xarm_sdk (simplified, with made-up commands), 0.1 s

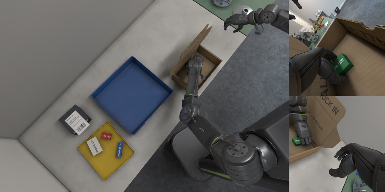R 550 -298 1032, 6 6 -100, 78 62 9, 36, tips 12 15 104, 17 63 105, 3 64 105, -10 63 102, -23 65 91. L 518 -92 860, 16 6 -98, -31 95 1, 54, tips 12 -6 104, 17 -72 105, 3 -72 105, -10 -73 102, -23 -73 92. Base. Camera 254 440 1986, 22 -14 -96, -52 -85 1
right.set_servo_cartesian([549.7, -298.4, 1032.3, 175.1, -0.2, 128.7])
right.set_gripper_position(378)
right.move_thumb(12.3, 14.9, 104.1)
right.move_index(17.5, 63.1, 104.9)
right.move_middle(3.0, 63.6, 104.9)
right.move_ring(-10.2, 63.1, 101.9)
right.move_little(-22.8, 65.3, 91.2)
left.set_servo_cartesian([517.8, -91.7, 859.8, 179.6, 10.1, -161.8])
left.set_gripper_position(569)
left.move_thumb(12.2, -5.7, 104.2)
left.move_index(17.3, -72.2, 105.2)
left.move_middle(3.0, -72.4, 105.4)
left.move_ring(-10.3, -72.7, 102.4)
left.move_little(-23.0, -73.2, 92.2)
base.move(0.0, 0.0, 0.0)

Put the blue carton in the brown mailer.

right.set_servo_cartesian([549.6, -298.3, 1032.4, 175.1, -0.2, 128.7])
right.set_gripper_position(374)
right.move_thumb(12.2, 15.0, 104.1)
right.move_index(17.5, 63.4, 105.1)
right.move_little(-22.9, 64.9, 91.2)
left.set_servo_cartesian([517.7, -91.2, 862.8, 179.6, 10.1, -161.8])
left.set_gripper_position(589)
left.move_thumb(12.3, -5.1, 104.2)
left.move_index(17.3, -73.1, 105.1)
left.move_middle(3.0, -73.6, 105.4)
left.move_ring(-10.3, -73.9, 102.3)
left.move_little(-22.8, -74.4, 91.9)
base.move(0.0, 0.1, 0.0)
